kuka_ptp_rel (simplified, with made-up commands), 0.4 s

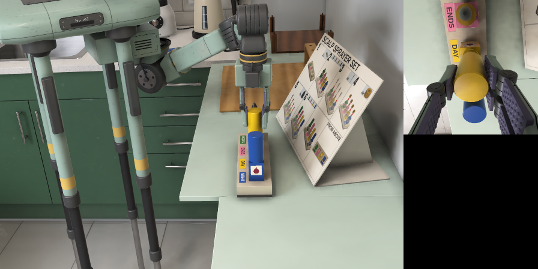R joints 46 117 83 66 -113 -107 7, 297 -573 1060, 0 0 -100, 84 -55 0, 34. Torso joints 604. Base. Camera -245 -1577 1585, 33 83 -44, 91 -40 -7

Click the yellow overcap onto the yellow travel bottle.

PTP_REL {A1 -1.56, A2 -1.48, A3 1.68, A4 4.12, A5 0.01, A6 3.47, A7 -1.38}
GRIP(0.0)
